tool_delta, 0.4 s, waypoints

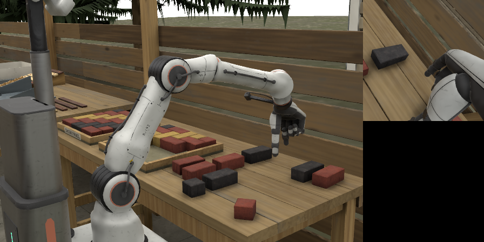R 354 521 1623, -2 100 0, 47 0 88, 83, tips 21 -5 176, 21 138 178, 9 62 105, -14 57 94, -30 56 84. Base. Camera 630, -1 25 97, 100 3 0

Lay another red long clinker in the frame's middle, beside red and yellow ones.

R340482508500499537499t500500500i500499500m500500500r500500500l500500500 B500500500
